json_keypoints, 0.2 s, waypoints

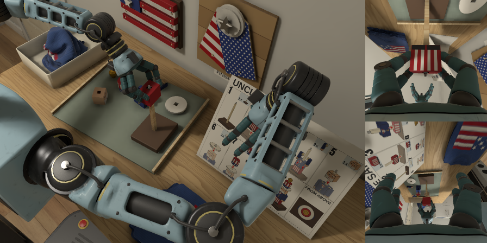R 404 -445 299, 4 38 -93, -100 9 0, 112, tips 19 -66 131, 19 66 131, -19 66 131, -19 -66 131. L 432 -126 226, -2 -67 -74, 100 -2 -1, 47, tips 19 31 130, 19 -32 131, -19 -32 131, -19 31 130. Base. Camera -70 -560 935, 51 32 -80, 53 -85 -1
{"right": {"points": [399.8, -489.8, 409.7, 469.6, -450.8, 298.6, 338.5, -438.6, 298.5], "thumb": [18.6, -65.9, 131.2], "index": [18.6, 65.7, 131.2], "middle": [-18.6, 65.7, 131.2], "ring": [-18.6, -65.7, 131.2]}, "left": {"points": [435.0, -44.9, 315.3, 465.8, -126.1, 226.0, 398.9, -124.9, 226.9], "thumb": [18.6, 30.9, 130.2], "index": [18.6, -32.2, 130.8], "middle": [-18.6, -32.1, 130.6], "ring": [-18.6, 31.2, 130.4]}, "base": [0.0, 0.0, 0.000]}

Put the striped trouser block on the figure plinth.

{"right": {"points": [399.9, -489.7, 409.7, 469.7, -450.6, 298.6, 338.6, -438.4, 298.6]}, "left": {"points": [434.9, -44.3, 261.7, 458.7, -125.3, 172.5, 406.2, -124.4, 173.1], "thumb": [18.6, 3.8, 121.2], "index": [18.6, 11.6, 109.9], "middle": [-18.6, 11.2, 110.8], "ring": [-18.6, -11.0, 111.2]}}
